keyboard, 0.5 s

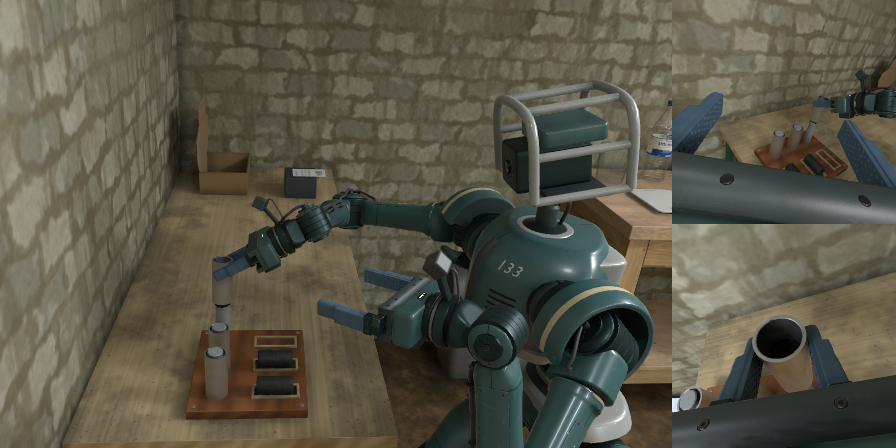R -198 589 1088, -87 47 -14, -11 9 99, 41. L 45 423 736, -83 7 55, 55 3 83, 110. Base. Camera 780, 2 40 92, 100 -6 0

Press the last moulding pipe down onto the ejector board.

R> f1 s5 i3 q2 x10
